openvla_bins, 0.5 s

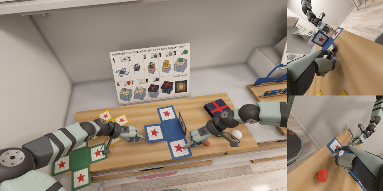R 239 223 686, -1 61 79, -98 16 -14, 0, tips 28 65 80, 24 93 101, 5 33 53, -8 31 49. L -52 214 709, 15 59 79, -97 26 0, 0, tips 28 -65 79, 25 -92 102, 4 -34 53, -9 -32 50. Base. Camera 715, -5 -61 -79

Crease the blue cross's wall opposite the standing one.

128 128 128 128 128 128 0 128 128 128 128 128 128 128 128 128 128 128 128 147 105 105 131 139 119 0 128 128 128 127 129 128 128 128 128 128 128 128 128 128 128
